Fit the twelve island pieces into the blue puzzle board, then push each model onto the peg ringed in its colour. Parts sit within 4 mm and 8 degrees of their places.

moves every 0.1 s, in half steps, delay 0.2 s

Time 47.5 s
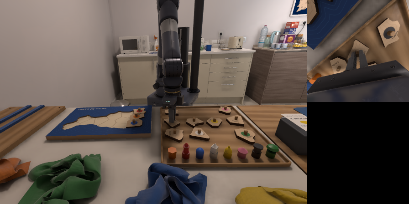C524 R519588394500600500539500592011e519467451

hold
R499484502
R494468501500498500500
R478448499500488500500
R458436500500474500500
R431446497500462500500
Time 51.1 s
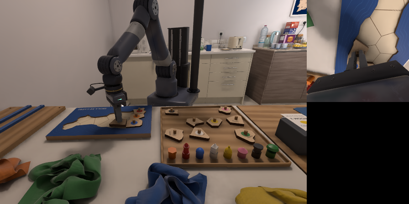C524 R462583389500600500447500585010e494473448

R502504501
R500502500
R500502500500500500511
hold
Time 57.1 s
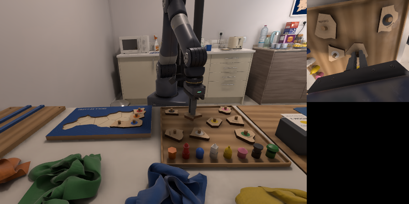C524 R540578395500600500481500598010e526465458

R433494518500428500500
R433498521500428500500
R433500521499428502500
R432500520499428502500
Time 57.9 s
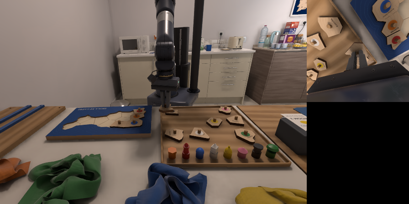C524 R511574402501600500405501531010e517462467

R433500521502428501500
R433500518502428501500
R433500518500428500500
R434498519499428502500
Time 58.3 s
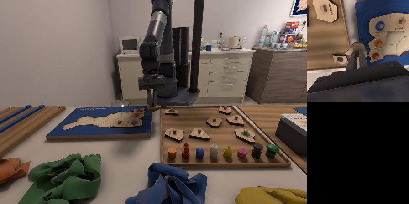C524 R496574406500600500403500477010e513461469

R434500519499430502500
R433502521500428500500
R434506519500430500500
R438514517499444502500
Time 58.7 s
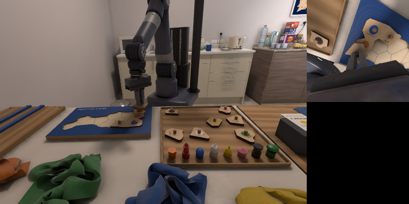C524 R482574410500600500428500431010e509462469

R447524516499460502500
R465526512500478500500
R484522506502492501500
R496512502
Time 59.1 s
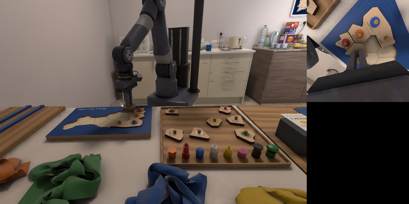C524 R468577414500600500463500407010e503463467

hold
hold
hold
hold
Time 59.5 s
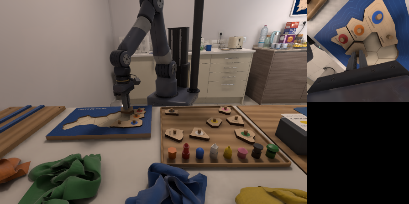C524 R466581414500600500467500406010e501464465

hold
R502500501
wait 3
R500502500
R498506499
R498510499498498499500
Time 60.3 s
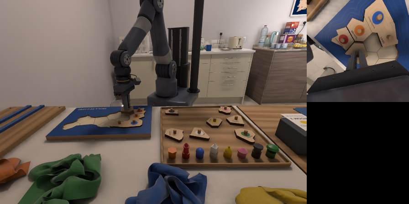C524 R466581414500600500466500406010e501464465

R500510500
R502510501
R502510501
R499510502
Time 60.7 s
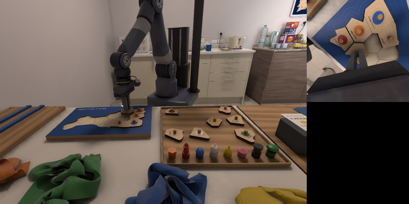C524 R466583414500600500467500406010e500465464

R499508502
R500506503
hold
R500500503500500500511
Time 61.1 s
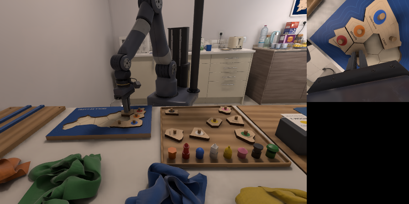C524 R466585414500600500467500406010e499465462

hold
R500500500
R500500500
hold
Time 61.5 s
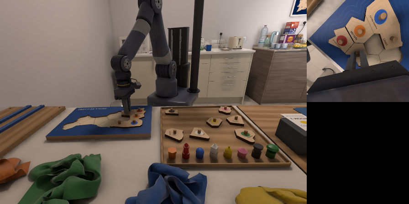C524 R467585414500600500467500406019e499465462

hold
R504486501500500500509
R514472498
R541466490
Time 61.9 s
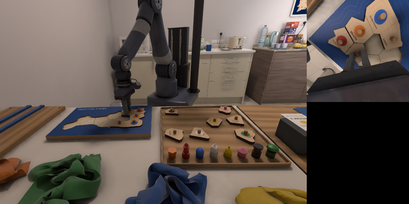C524 R467585414500600500467500406025e499465462

R572468485500502500500
R591480479
R600492478500502500500
R602498477
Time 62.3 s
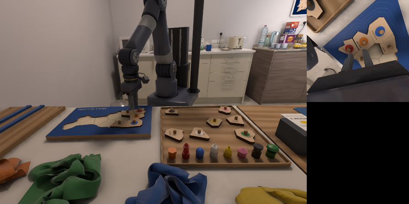C524 R478578412500600500467500406030e505463466

R604500476501502498500
R601500476501504498500
R604500476
R604500476498502499500
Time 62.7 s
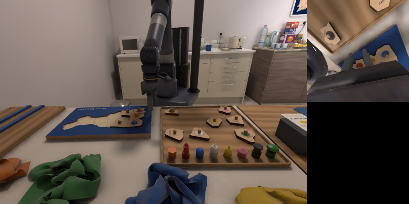C524 R501578407499600500465500406030e513462467

R604500476498502499500
R601500476
R602500475500502497500
R605500474
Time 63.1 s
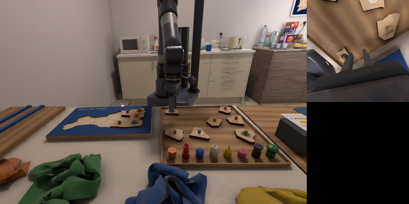C524 R523578402499600500464500407030e519462465

R602500475500502500500
R601500476500504500500
R598502477
R586508480
